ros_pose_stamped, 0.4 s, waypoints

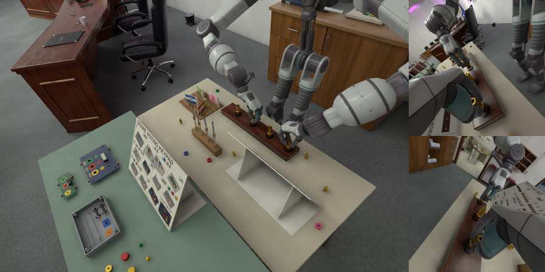R 479 116 86, 1 -1 -100, 10 99 -1, 8, tips 19 40 154, 34 66 154, 9 71 153. L 476 365 83, 1 0 -100, -3 100 0, 8, tips 22 -42 153, 33 -70 154, 8 -71 154. Base. Camera 1160 815 1017, -31 -61 -73, -80 58 -14
right_pose: {position: {x: 0.4791, y: 0.1156, z: 0.0860}, orientation: {x: 0.050, y: 0.999, z: -0.003, w: 0.004}}
right_gripper: {position: 0.0079}
right_thumb: {thumb_x: 0.0193, thumb_y: 0.0402, thumb_z: 0.1537}
right_index: {index_x: 0.0338, index_y: 0.0661, index_z: 0.1540}
right_middle: {middle_x: 0.0092, middle_y: 0.0709, middle_z: 0.1533}
left_pose: {position: {x: 0.4763, y: 0.3650, z: 0.0833}, orientation: {x: -0.014, y: 1.000, z: -0.001, w: 0.007}}
left_gripper: {position: 0.0079}
left_thumb: {thumb_x: 0.0217, thumb_y: -0.0422, thumb_z: 0.1529}
left_index: {index_x: 0.0333, index_y: -0.0702, index_z: 0.1543}
left_middle: {middle_x: 0.0081, middle_y: -0.0708, middle_z: 0.1535}
base: {forward: 0.0000, left: 0.0000, turn_left: 0.000}

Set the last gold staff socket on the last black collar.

right_pose: {position: {x: 0.4787, y: 0.1166, z: 0.0819}, orientation: {x: 0.209, y: 0.978, z: -0.005, w: 0.003}}
right_gripper: {position: 0.0000}
right_thumb: {thumb_x: 0.0258, thumb_y: 0.0622, thumb_z: 0.1468}
right_index: {index_x: 0.0323, index_y: 0.0603, index_z: 0.1519}
right_middle: {middle_x: 0.0089, middle_y: 0.0651, middle_z: 0.1512}
left_pose: {position: {x: 0.4755, y: 0.3628, z: 0.0811}, orientation: {x: 0.375, y: 0.927, z: 0.000, w: 0.002}}
left_gripper: {position: 0.0000}
left_thumb: {thumb_x: 0.0227, thumb_y: -0.0592, thumb_z: 0.1469}
left_index: {index_x: 0.0316, index_y: -0.0616, index_z: 0.1508}
left_middle: {middle_x: 0.0091, middle_y: -0.0668, middle_z: 0.1515}
